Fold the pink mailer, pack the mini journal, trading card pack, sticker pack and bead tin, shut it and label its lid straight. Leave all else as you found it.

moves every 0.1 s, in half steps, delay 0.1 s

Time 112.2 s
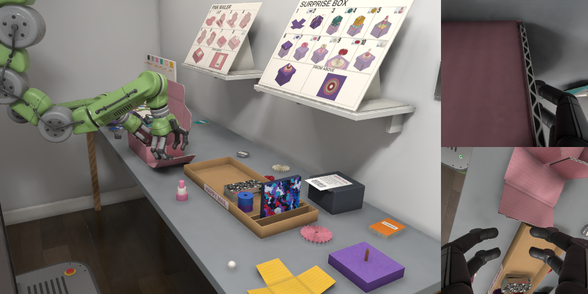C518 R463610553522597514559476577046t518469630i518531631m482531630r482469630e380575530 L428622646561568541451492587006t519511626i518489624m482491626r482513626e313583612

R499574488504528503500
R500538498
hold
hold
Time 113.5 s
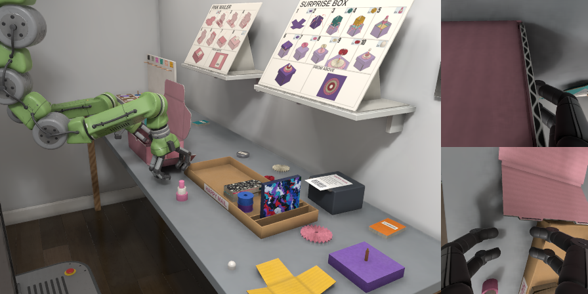C518 R464623549523597513574474562046t518469630i518531631m482531630r482469630e376580529 L428622646561568541451492587006t519511626i518489624m482491626r482513626e313583612

R489496542508502485500
R496474535515500474500
R496464535518500468500
R495458541518500468500
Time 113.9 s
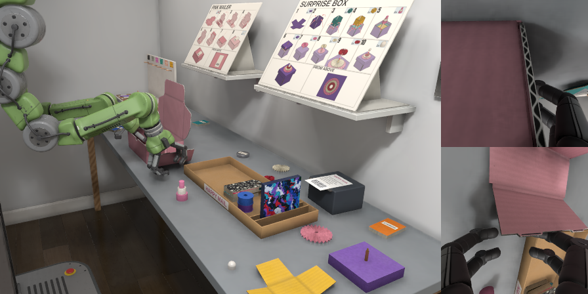C518 R462620557535591520571460558046t518469630i518531630m482531630r482469630e369581528 L428622646561568541451492587006t519511626i518489624m482491626r482513626e313583612

R486462550515500474500
R481468555512500480500
R487484538507500489500
hold
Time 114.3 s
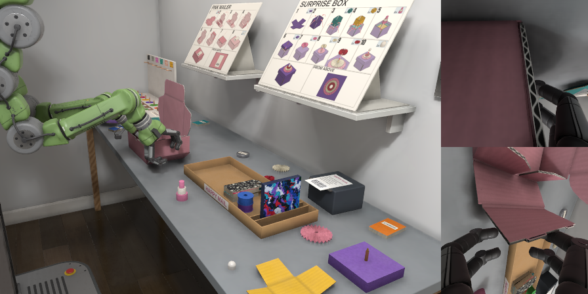C518 R458612567551581528562443553046t518469630i518531630m482531630r482469630e358582525 L428622646561568541451492587006t519511626i518489624m482491626r482513626e314583612

hold
hold
hold
R492502535503498492500
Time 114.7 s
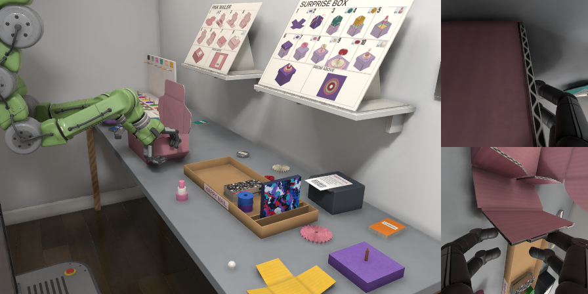C518 R458612567551581529562442553046t518469630i518531630m482531630r482469630e357582524 L428622646561568541451492587006t519511626i518489624m482491626r482513626e313583612

R480502565506496483500
R475496576507492479500
R482488567504488479500
R488488564498482484500
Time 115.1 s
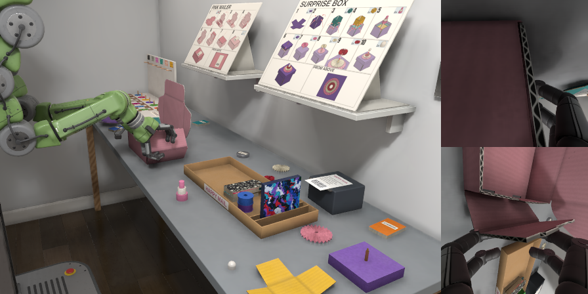C518 R454610579559573534553433552046t518469630i518531630m482531630r482469630e353582521 L428622646561568541451492587006t519511626i518489624m482491626r482513627e314583612

R491494560491478489500i500500501
R498500551476468487500 Li500508497
R507502539465456480500
R510504533459450477500
